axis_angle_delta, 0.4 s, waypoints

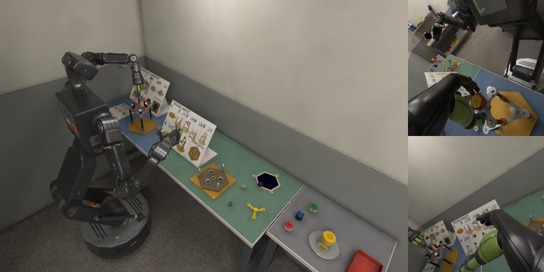R 277 -380 376, 23 92 -31, 97 -25 0, 96, tips 15 -12 123, 21 106 124, 4 106 125, -13 107 122, -28 104 102. L 441 194 296, 1 2 -100, 41 91 2, 48, tips 15 -15 124, 24 -78 125, 6 -78 125, -10 -41 65, -22 -39 59. Base. Camera -284 -1211 1141, 55 55 -63, 73 -68 4

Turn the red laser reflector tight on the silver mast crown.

right position: 0.0 -0.1 0.0; thumb: 0.0 0.0 0.0; index: 0.0 0.0 0.0; ring: 0.0 0.0 0.0
left position: 0.0 0.0 0.0; rotation: -0.02 -0.01 1.00 46.5; gripper: 4.8; thumb: 0.1 0.1 0.0; index: 0.0 0.0 0.1; middle: 0.0 0.0 0.0; ring: 0.0 0.0 0.0; little: 0.0 0.0 0.0
base: 0.0 0.0 0.0
